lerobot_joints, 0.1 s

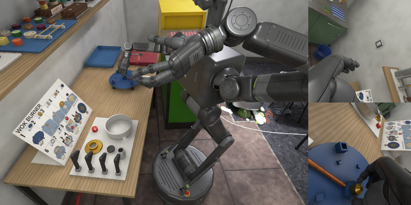R joints -33 52 45 77 97 -79 -101, 235 -616 81, 19 -13 -97, 56 83 0, 16, tips 15 25 124, 15 69 125, 6 44 74, -10 41 66, -21 39 60. L joints 17 125 31 124 -80 50 -29, 378 215 684, 68 -72 -16, -63 -68 36, 96, tips 15 12 123, 21 -106 124, 4 -106 125, -13 -107 122, -28 -104 102. Torso joints 380. Base. Camera 527 593 901, -30 -67 -68, -91 42 -1
{"right_j1.pos": -32.5, "right_j2.pos": 52.4, "right_j3.pos": 44.7, "right_j4.pos": 77.3, "right_j5.pos": 96.6, "right_j6.pos": -79.5, "right_j7.pos": -100.7, "right_grip.pos": 17, "right_thumb_x.pos": 14.9, "right_thumb_y.pos": 25.0, "right_thumb_z.pos": 124.1, "right_index_x.pos": 15.3, "right_index_y.pos": 68.6, "right_index_z.pos": 125.2, "right_middle_x.pos": 6.1, "right_middle_y.pos": 43.9, "right_middle_z.pos": 74.2, "right_ring_x.pos": -9.8, "right_ring_y.pos": 40.6, "right_ring_z.pos": 66.0, "right_little_x.pos": -21.5, "right_little_y.pos": 39.0, "right_little_z.pos": 59.7, "left_j1.pos": 16.8, "left_j2.pos": 124.6, "left_j3.pos": 31.4, "left_j4.pos": 124.2, "left_j5.pos": -79.7, "left_j6.pos": 49.8, "left_j7.pos": -28.6, "left_grip.pos": 100, "left_thumb_x.pos": 15.0, "left_thumb_y.pos": 12.0, "left_thumb_z.pos": 123.1, "left_index_x.pos": 21.1, "left_index_y.pos": -105.6, "left_index_z.pos": 124.2, "left_middle_x.pos": 3.9, "left_middle_y.pos": -106.2, "left_middle_z.pos": 125.3, "left_ring_x.pos": -12.6, "left_ring_y.pos": -106.9, "left_ring_z.pos": 121.5, "left_little_x.pos": -28.1, "left_little_y.pos": -104.4, "left_little_z.pos": 102.2, "t1.pos": 379.8, "forward.pos": 0.0, "left.pos": 0.0, "turn_left.pos": 0.0}

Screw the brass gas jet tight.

{"right_j1.pos": -28.5, "right_j2.pos": 57.7, "right_j3.pos": 38.7, "right_j4.pos": 70.4, "right_j5.pos": 99.0, "right_j6.pos": -84.2, "right_j7.pos": -97.5, "right_grip.pos": 17, "right_thumb_x.pos": 15.0, "right_thumb_y.pos": 24.8, "right_thumb_z.pos": 124.2, "right_index_x.pos": 15.1, "right_index_y.pos": 68.7, "right_index_z.pos": 125.2, "right_middle_x.pos": 6.1, "right_middle_y.pos": 44.0, "right_middle_z.pos": 74.5, "right_ring_x.pos": -9.8, "right_ring_y.pos": 40.7, "right_ring_z.pos": 65.4, "right_little_x.pos": -21.7, "right_little_y.pos": 39.0, "right_little_z.pos": 59.5, "left_j1.pos": 16.9, "left_j2.pos": 124.6, "left_j3.pos": 31.4, "left_j4.pos": 124.2, "left_j5.pos": -79.6, "left_j6.pos": 49.8, "left_j7.pos": -28.6, "left_grip.pos": 100, "left_thumb_x.pos": 15.0, "left_thumb_y.pos": 11.9, "left_thumb_z.pos": 123.1, "left_index_x.pos": 21.1, "left_index_y.pos": -105.6, "left_index_z.pos": 124.2, "left_middle_x.pos": 3.9, "left_middle_y.pos": -106.2, "left_middle_z.pos": 125.3, "left_ring_x.pos": -12.6, "left_ring_y.pos": -106.9, "left_ring_z.pos": 121.5, "left_little_x.pos": -28.1, "left_little_y.pos": -104.4, "left_little_z.pos": 102.2, "t1.pos": 379.8, "forward.pos": 0.2, "left.pos": 0.0, "turn_left.pos": 0.0}
